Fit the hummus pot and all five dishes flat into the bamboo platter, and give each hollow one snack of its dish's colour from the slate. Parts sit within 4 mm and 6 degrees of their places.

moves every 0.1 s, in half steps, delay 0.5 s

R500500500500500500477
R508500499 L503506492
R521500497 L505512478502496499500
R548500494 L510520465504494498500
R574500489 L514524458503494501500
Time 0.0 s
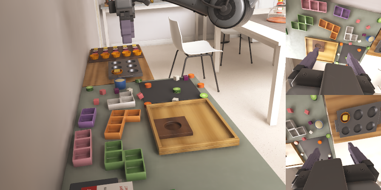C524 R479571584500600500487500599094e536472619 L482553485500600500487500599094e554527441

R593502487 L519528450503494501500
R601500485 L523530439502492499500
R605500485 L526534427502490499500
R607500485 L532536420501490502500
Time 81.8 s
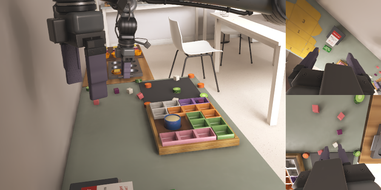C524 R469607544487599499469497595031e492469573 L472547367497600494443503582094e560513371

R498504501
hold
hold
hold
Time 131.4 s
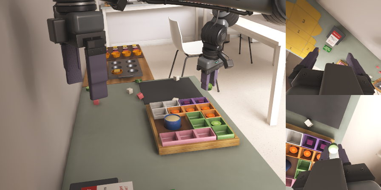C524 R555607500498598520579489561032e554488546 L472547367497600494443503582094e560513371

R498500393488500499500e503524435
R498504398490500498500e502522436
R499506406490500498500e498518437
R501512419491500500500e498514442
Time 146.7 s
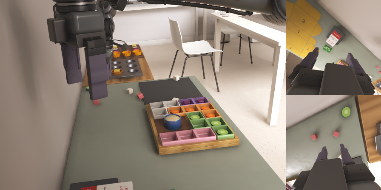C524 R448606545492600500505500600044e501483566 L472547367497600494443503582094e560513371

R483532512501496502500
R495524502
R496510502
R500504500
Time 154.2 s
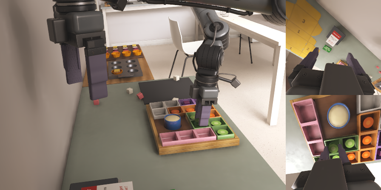C524 R539618454489599498487501599032e535508523 L472547367497600494443503582094e560513371

hold
R503488501
R502474504500500500492
R493460519500498500500
R481452535499494498500e473488556
R467462554499490498500
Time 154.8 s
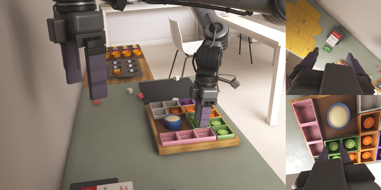C524 R539618454489599498487501599039e535509523 L472547367497600494443503582094e560513371

R453476567502486499500
R447488577501484497500
R444496580501484497500
R441500584501484497500e460460571
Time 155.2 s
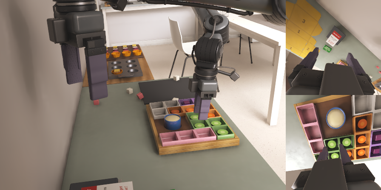C524 R538610458490599497485501599035e532507531 L472547367497600494443503582094e560513371

R442500581501484497500e457458565
R441500584501484497500e461456559
R443500583501484497500e462454552
R442500581501484497500e459456545
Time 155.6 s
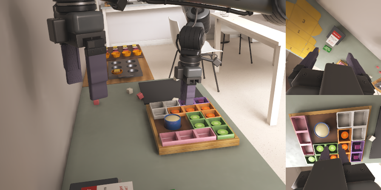C524 R526606474492600497474501597031e525500547 L472547367497600494443503582094e560513371

R442500581501484497500e457456541
R443500583501484497500e457458535
R443500583501484497500
R441500584501484497500
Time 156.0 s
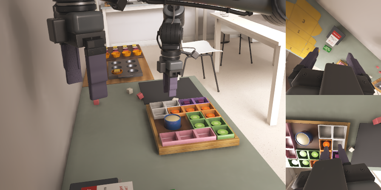C524 R515606490494600497464501593031e518492558 L472547367497600494443503582094e560513371

R441502584503484497500
R442500581504484498500
R442500581502484499500
R446502579501486497500
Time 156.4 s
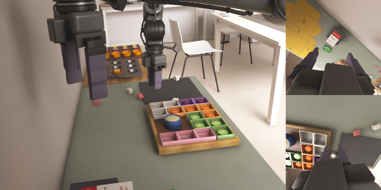C524 R502606508496600497452501588031e508483567 L472547367497600494443503582094e560513371

R450506573501486497500
R455512562502488499500
R464518551502490499500
R477526532502494499500
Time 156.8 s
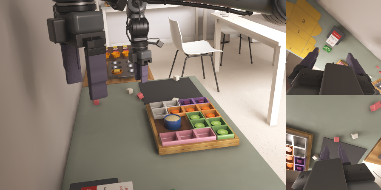C524 R489606527498600499442500581031e500474572 L472547367497600494443503582094e560513371

R491530513
R499522503500498500500
R500510500
hold
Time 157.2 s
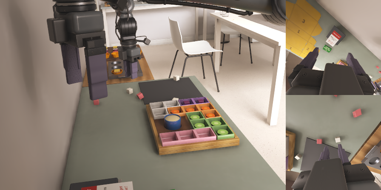C524 R478608542500600500434500575031e494470573 L472547367497600494443503582094e560513371

hold
R502512499
R502526499
R501538497
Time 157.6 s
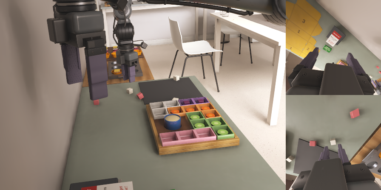C524 R476613545500600500432500573031e495474571 L472547367497600494443503582094e560513371

R499544498500500500497
R499540498500500500496
R499528498
R498514501
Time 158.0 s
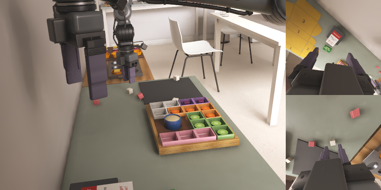C524 R476616545500600500432500573031e495477569 L472547367497600494443503582094e560513371

R498504501500500500497
hold
R500500500500500500497
hold
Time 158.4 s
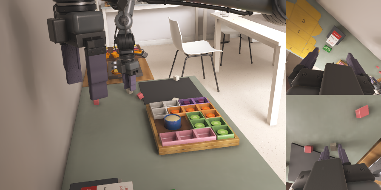C524 R476625545500600500432500573027e497484564 L472547367497600494443503582094e560513371

R500500500500500500497
hold
R500494500
R500480500
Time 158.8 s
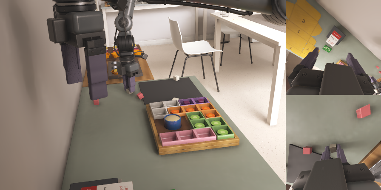C524 R476625545500600500432500573021e497485563 L472547367497600494443503582094e560513371

R500462500
R503444497500502500500
R511436482500506500500e487446534
R522440461500512500500
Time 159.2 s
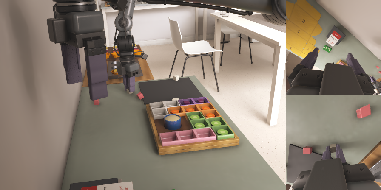C524 R476625545500600500432500573020e497485563 L472547367497600494443503582094e560513371

R532454440500520500500
R542472424500526500500
R549488414500528500500
R549498410500530500500
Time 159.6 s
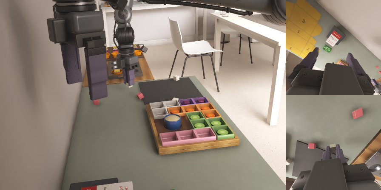C524 R477613543500600500434500575020e495475571 L472547367497600494443503582094e560513371

R550500407500530500500
R550500407498530501500
R549502410498530501500
R549504414499530498500e535544466
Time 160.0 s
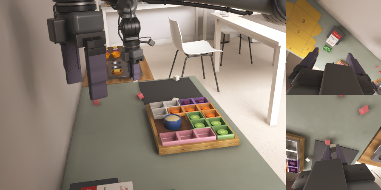C524 R486606527500600500448500586020e498474572 L472547367497600494443503582094e560513371

R544506423499526498500
R536512433500522500500
R528522455500516500500
R513532476
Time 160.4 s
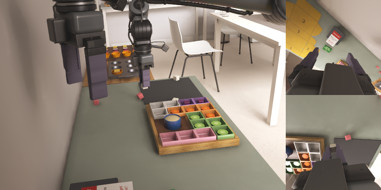C524 R497606507500600500470500595020e507483566 L472547367497600494443503582094e560513371

R501530493
R499516498500500500500
R498506501
R499502503
